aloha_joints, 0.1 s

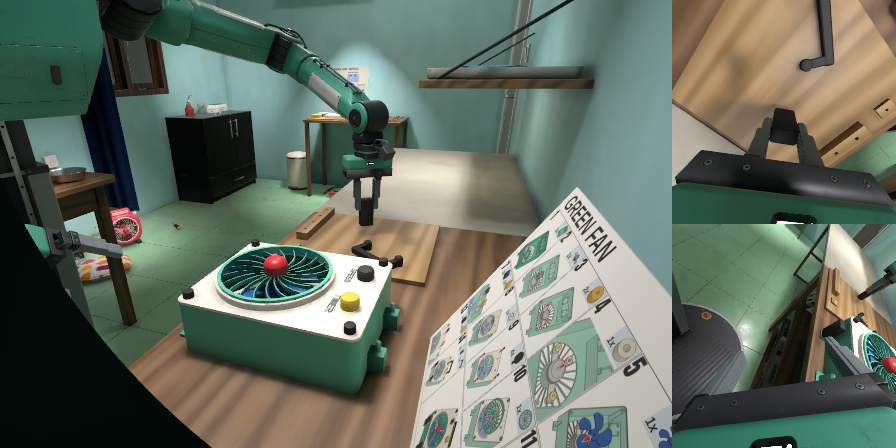R joints -21 6 -17 126 -126 91 -121, 268 -3 863, -13 81 -57, 60 52 61, 110. L joints 26 79 -52 98 76 -67 -24, 450 559 854, 0 0 -100, -67 -74 0, 33. Torso joints 729. Base. Camera 894 -204 1153, -53 76 -37, 82 57 -1
[0.462, 1.387, -0.911, 1.709, 1.327, -1.163, -0.425, 0.30, -0.358, 0.102, -0.298, 2.194, -2.201, 1.593, -2.115, 1.00, 0.729, 0.000, 0.000, 0.000]

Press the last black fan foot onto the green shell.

[0.442, 1.447, -0.906, 1.885, 1.303, -1.173, -0.185, 0.00, -0.358, 0.102, -0.298, 2.194, -2.201, 1.594, -2.114, 1.00, 0.729, 0.000, 0.000, 0.000]
